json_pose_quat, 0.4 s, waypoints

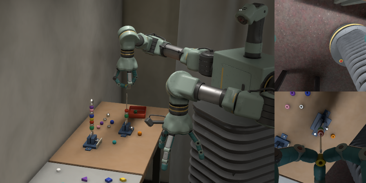R 339 -433 217, 0 -1 -100, -71 70 -1, 11, tips 0 -13 131, 12 6 131, -12 6 131. L 495 170 202, 0 0 -100, 0 -100 0, 142, tips 0 82 147, 71 -41 147, -71 -41 147. Base. Camera 1224 1135 844, -49 -81 -34, -86 51 2
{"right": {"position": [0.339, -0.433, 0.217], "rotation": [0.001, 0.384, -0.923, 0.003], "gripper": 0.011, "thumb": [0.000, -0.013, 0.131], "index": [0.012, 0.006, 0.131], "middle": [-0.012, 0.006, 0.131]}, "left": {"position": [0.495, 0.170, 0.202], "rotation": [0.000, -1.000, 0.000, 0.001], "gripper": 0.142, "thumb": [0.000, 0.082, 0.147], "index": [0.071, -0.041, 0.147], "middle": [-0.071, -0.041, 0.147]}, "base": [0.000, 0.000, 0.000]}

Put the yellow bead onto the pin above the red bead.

{"right": {"position": [0.339, -0.430, 0.213], "rotation": [-0.001, 0.384, -0.923, 0.001], "gripper": 0.000, "thumb": [0.000, -0.003, 0.125], "index": [-0.003, -0.002, 0.120], "middle": [0.004, -0.001, 0.119]}}
